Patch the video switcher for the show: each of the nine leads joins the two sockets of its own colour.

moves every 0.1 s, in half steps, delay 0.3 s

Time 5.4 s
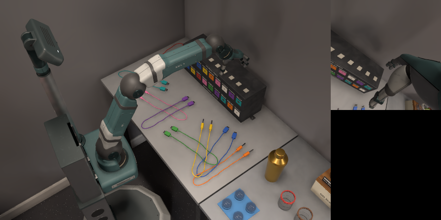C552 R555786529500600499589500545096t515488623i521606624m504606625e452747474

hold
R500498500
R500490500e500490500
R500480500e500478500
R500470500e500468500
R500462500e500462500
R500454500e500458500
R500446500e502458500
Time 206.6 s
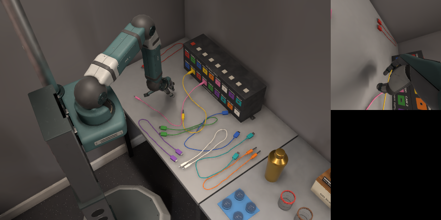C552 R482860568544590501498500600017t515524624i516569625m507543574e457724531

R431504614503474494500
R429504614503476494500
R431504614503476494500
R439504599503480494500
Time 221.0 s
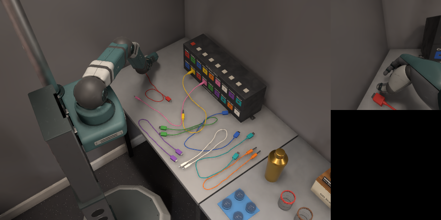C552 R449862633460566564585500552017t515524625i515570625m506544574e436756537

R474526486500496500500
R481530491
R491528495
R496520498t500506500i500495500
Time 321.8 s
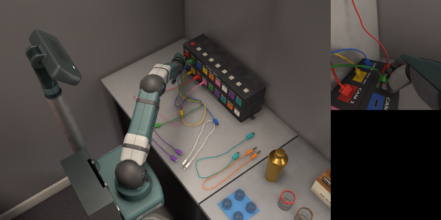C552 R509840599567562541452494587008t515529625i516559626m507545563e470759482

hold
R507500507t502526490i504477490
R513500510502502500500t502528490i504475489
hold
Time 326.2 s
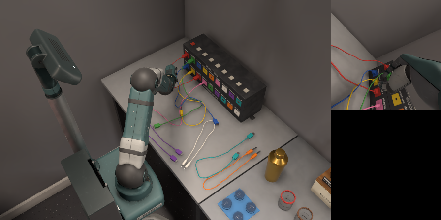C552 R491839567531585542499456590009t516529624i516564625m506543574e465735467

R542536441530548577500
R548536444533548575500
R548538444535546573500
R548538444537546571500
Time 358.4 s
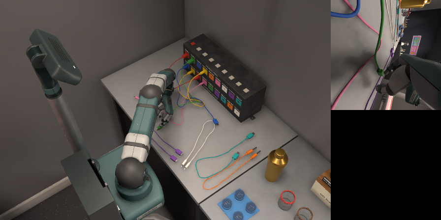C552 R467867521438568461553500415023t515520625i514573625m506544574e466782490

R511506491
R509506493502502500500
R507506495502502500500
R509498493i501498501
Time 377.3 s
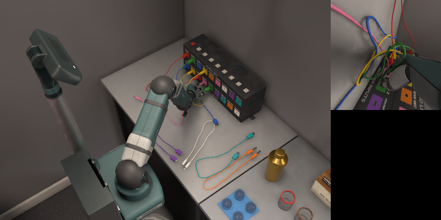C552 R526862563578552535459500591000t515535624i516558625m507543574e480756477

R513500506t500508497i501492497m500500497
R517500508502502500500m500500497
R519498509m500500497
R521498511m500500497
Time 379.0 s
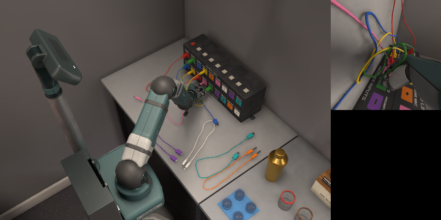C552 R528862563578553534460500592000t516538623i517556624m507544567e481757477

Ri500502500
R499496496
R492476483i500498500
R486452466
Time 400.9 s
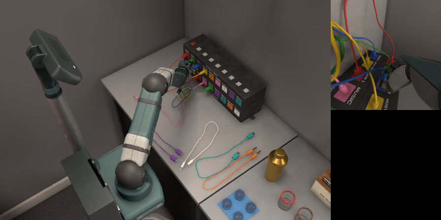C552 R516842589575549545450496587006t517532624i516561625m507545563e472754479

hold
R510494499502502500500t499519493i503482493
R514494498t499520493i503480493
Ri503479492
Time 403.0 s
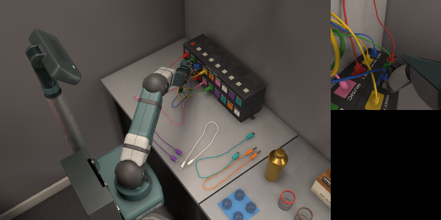C552 R519841589575549544452496587005t517534623i515562625m507545563e473754479

R500500500502500500500t500514495i503483494
R500502500t500505498i498494498
Rt497500500i491502500
R500502498t499498500i498503500
R502500498500500500500t500496500i499505500
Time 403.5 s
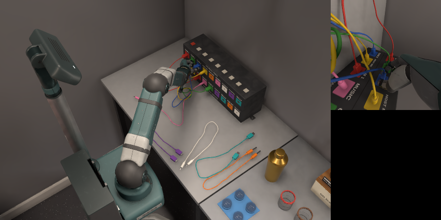C552 R519841589575549545451495587005t519533624i521562626m507545563e473755479

Rt500493500i500506499m500499505
R500500500i499505500m500498507
Rt499496501i499502500m499499509
R500494498
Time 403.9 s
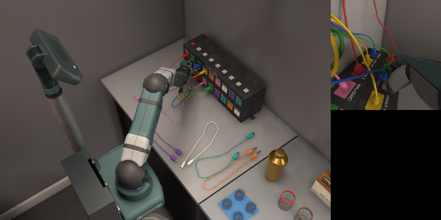C552 R518841589575549545451495587011t516529624i516566626m507545563e473755479

R493472489i500499500
R483446476m500500502
R474428452500498500500
R473426428t500506500i500495500m500501502
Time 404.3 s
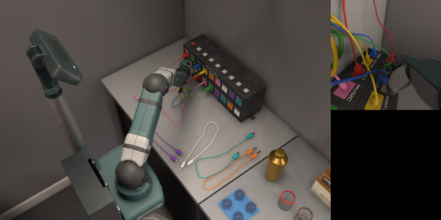C552 R518840589575549545451495587017t516524625i515570625m506543572e473752478

R484442409498504504500m500501501
R499466397496510512500t500506500i500494500
R524496394497518520500t499505500i500494500
R544518395498526528500t499505500i500494500
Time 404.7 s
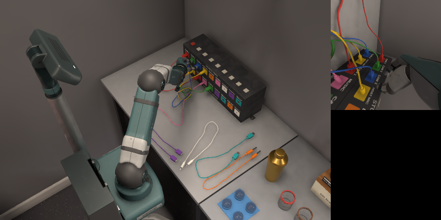C552 R513826577575549545451495587014t515527625i515568626m506543574e468735466

R556530396498532534500t500505500i501494500
R558534395498534534500t500505500i501494500
R558536393498536534500t500505500i501494500
R558534395500538532500t500506500i500494500
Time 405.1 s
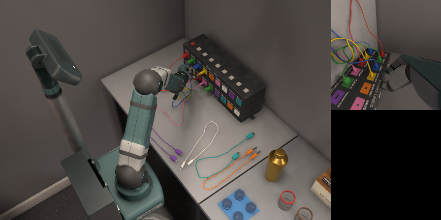C552 R518826554571561534465489593004t515533625i515561626m506544574e470727456

R560534397502540533500t500506500i500494500
R562534397502542533500t500503499i500497499
R569534400502542531500t500506498i501493498m500500499
R577532407504544529500t500505498i501494498m500500497
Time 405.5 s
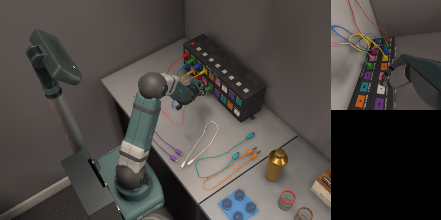C552 R529834531560578516494484599000t515539625i516554626m506544574e475724449

R588534415504546529500
R597534422504548529500m500500497
R603534423507548527500m500500497
R601534422509548525500m500500497
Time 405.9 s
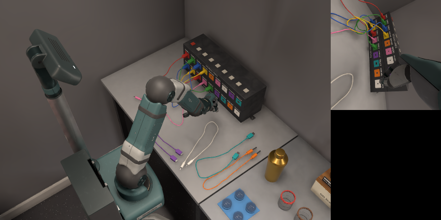C552 R543842511543590502530484594000t515541624i517552626m506544572e483725444

R601534422509548525500
R601534422509548523500t501504499i501496499
R601534422509548521500
R599532424509546521500
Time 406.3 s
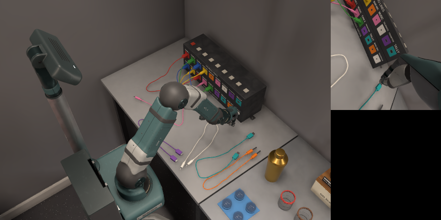C552 R562850495523597495564489576000t515541624i517552625m506544569e495731441

R581526436508538517500
R559520451507528511500
R530510472503514504500t500503498
R511502489
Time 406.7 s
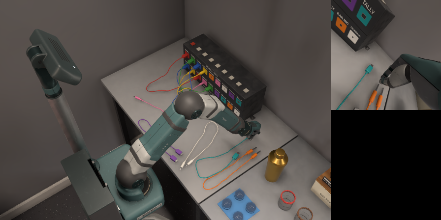C552 R582857479504600498587498550000t515541625i517552626m506544568e507739436

hold
hold
R498514502i500497499
R493530505500498500500
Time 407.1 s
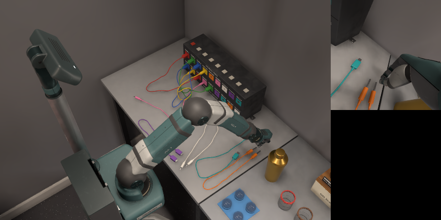C552 R587859475500600500591500541000t515540624i517551626m506544568e509741435

R493544505
R496546503i501497499
R498540502
R498528502
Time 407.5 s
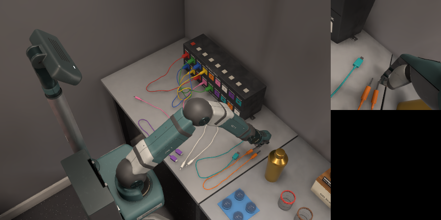C552 R587865475500600500591500542000t515540624i517551626m506544568e511744436

R493514507500498500500
R488504513500496500500
R486500516500496500500
R483498520500496500500
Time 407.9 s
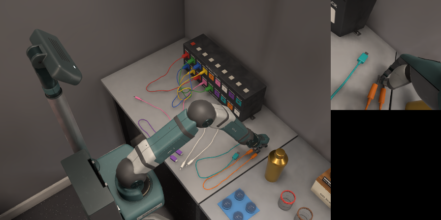C552 R586871476500600500591500542000t515540624i517551626m506544568e514748438

R479498521500494500500
R477500523500494500500t500503499
R477500521500494500500
R477500519500494500500
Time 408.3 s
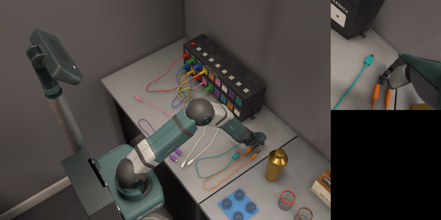C552 R582871480500600500589500546000t515540624i517551626m506544568e512747440

R480500518i500498499
R486498512500498500500
R498492504
R503482494500502500500
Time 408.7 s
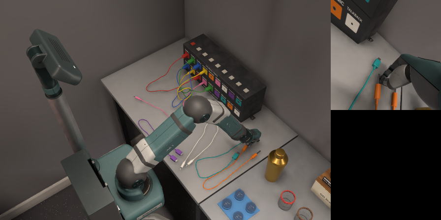C552 R577871484500600500587500549000t515540624i517551626m506544568e510746442

R502468488
R496456483500502500500
R492454481500502500500
R488460480
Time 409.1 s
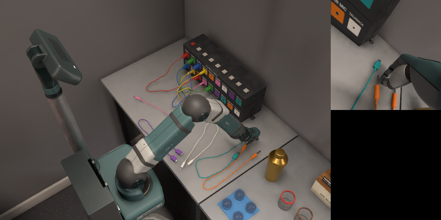C552 R577868484500600500587500549000t515540624i517552625m506544568e509745442

R493476489
R499492496
hold
R500500500
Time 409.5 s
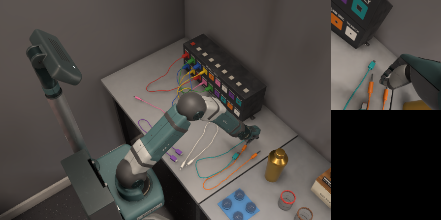C552 R575859480501600500588499548000t515540624i517552625m506544568e505738438

R498500498502504500500
R499500492516520498500t500499500i500502501m500500501
R498500484533536496500t500491500i499510501m500500504
R497500477549552494500t500486500i499515500m500500506
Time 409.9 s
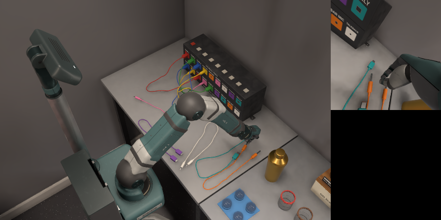C552 R575859480500600501588499547000t515540624i517552625m506544568e504737437

R498500471563562494500t500487500i498514499
R496502469571562495500i499509498
R494504467577558496500
R496506469579552494500
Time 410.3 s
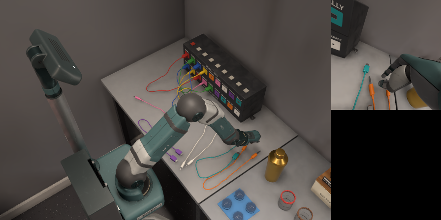C552 R575859477510594533598486510010t515529624i516564627m506544574e506736435

R496508471579546496500t500500501
R495508475567534497500
R498506484549522496500
R499504492527510497500t500501500
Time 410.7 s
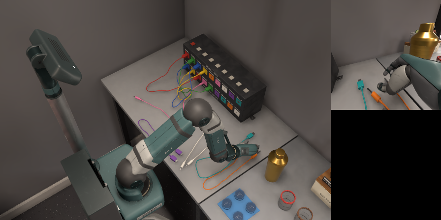C552 R575858472533562571593492465015t515525624i515568626m506544574e513745435

hold
R500500498502500500500
hold
R500500500500500500500
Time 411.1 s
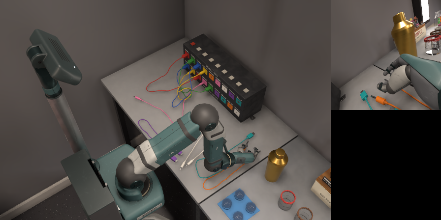C552 R575858470541544580589499454015t515526624i515568626m506544574e517751436

R500502502
R495510509500498500500
R491522519500496500500
R486530526500494500500
R484534530500492500500
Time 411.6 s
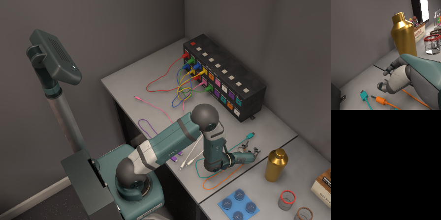C552 R575859470541544580589500454014t515526624i515568626m506544574e517752436

R486538526500494500500
R489540521500496500500
R495534509
R498524504
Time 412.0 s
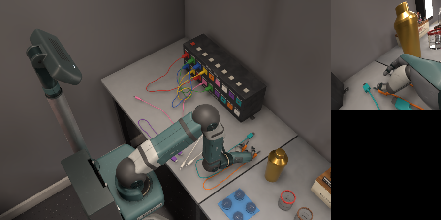C552 R572865476538544582591500458014t515526624i515568625m506544574e518759441

R498514500
hold
hold
Rt500505500i500496500
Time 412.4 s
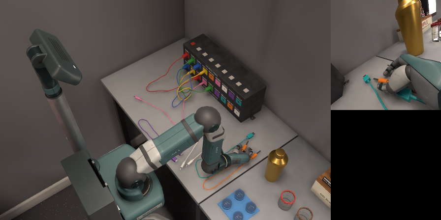C552 R571872478536543582592500460014t515526624i515568626m506544574e520764443

hold
Rt500505500i500496500
Rt500504500i500496500
Rt500504500i500496500
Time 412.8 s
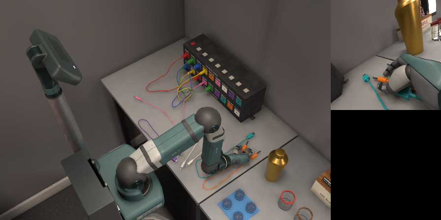C552 R571872478536543582592500460012t515528624i515567626m506544574e520764443

Rt500504500i500496500
Rt500505500i501495500
Rt500503499i500497499
Rt500506498i501493498m500500497
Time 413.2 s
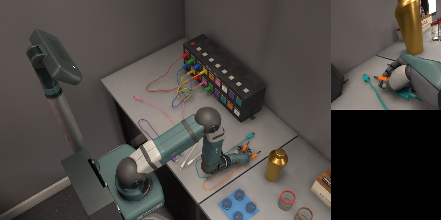C552 R571872478536543582592500460005t515533625i515562626m506544574e520764443

Ri501493497
Rt500508498i501491498m500500497
Rt501508498i501492498m500500497
Rm500500497
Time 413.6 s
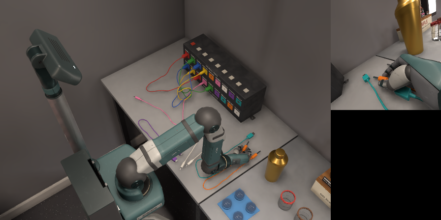C552 R571872478536543582592500460003t515534624i515561626m506544573e520764443

Rm500500497
hold
Rt501509497i502491497m500500497
Rt501511497i502489497m500500497
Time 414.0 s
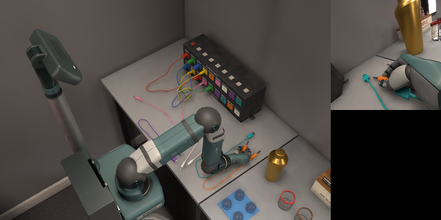C552 R571872478536543582592500460002t515534625i515560626m506544569e520764443

R500498500m500500497
R500480498m500500497
R499456494500502502500i501489496
R495424489509506509500t502508498i501492497m500501498
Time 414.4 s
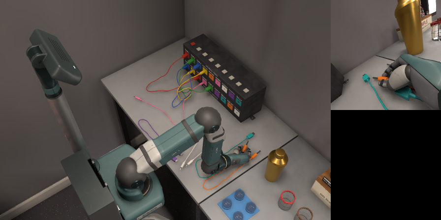C552 R571872478536544582592500460002t515535624i516560626m507544566e520764443

R492398487522512517500t501505498i500495498m500501500
R486386486533518526500t502506498i501494498m500500502
R479386487542522534500t501507498i501493498
R472390496544522536500t501508498i501492498m500499501
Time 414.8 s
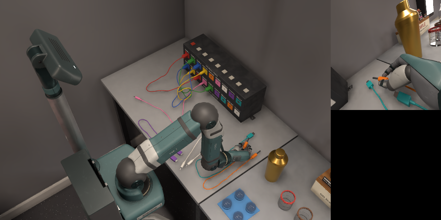C552 R570857476537540584589509456003t515535625i516560626m507545563e514749439

R467392508540518535500t501509497i501491497m500500499
R459396521534512531500t502510497i502489497
R454400530529508528500t502511497i502488496m500501498
R458416529523506523500
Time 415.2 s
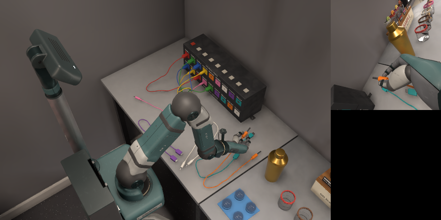C552 R564832475542524587575545451002t515535624i515560626m507544565e495726431

R467436524518504518500
R480466516t502509497i501491497
R493488507504500502500t502508498
Rt502505499i501495499m500499501
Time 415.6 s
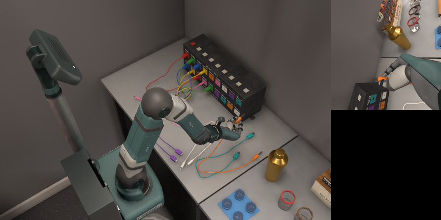C552 R556814480544515588562566458002t515535624i516560626m507545563e474714423

Rt501505499m500499502
Rm500499503
hold
hold
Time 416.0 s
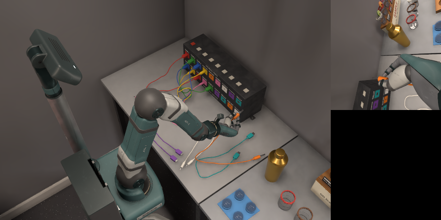C552 R555812481544514589562567459003t515535625i516560626m507544564e473713423

hold
R484504528507498507500
R466508558514496516500
R449510584519494523500
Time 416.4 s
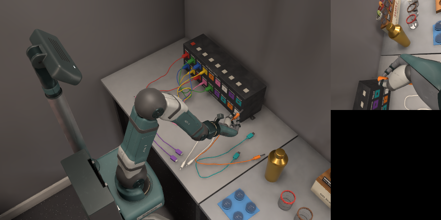C552 R555812481544514589562567459002t515535625i516561626m507544566e473713423

R439512601523494527500i500493498m500500501
R434512608524494531500
R431514612522496533500t502507498i501492497
R429512614520496533500i501491497m500500499
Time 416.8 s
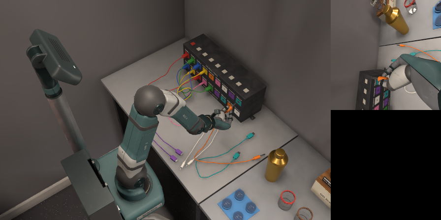C552 R545814497540508591552580470002t515535625i516560626m507544566e472714428

R429516614516496532500t502509497i502491497m500501498
R437530611513496528500t501510497i501490497m500500497
R446546608511496524500t501511497i502489497m500500497
R454562605507496521500m500500498
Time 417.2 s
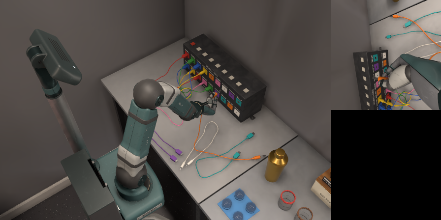C552 R531817521536504593531594484002t516535624i516560626m507544566e470717437

R463572602506496517500
R481574598504498513500i502488496
R498568593503498510500
R513550570501500506500
